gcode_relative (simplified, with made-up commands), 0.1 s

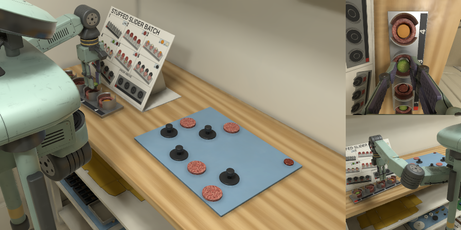R 527 377 85, 0 -1 -100, -99 -11 0, 28. Base. Camera -61 -776 757, 54 64 -54, 77 -64 2

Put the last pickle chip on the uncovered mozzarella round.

G91 G1 X0.1 Y1.7 Z-0.1 A0.0 B0.0 C0.0 S26.0
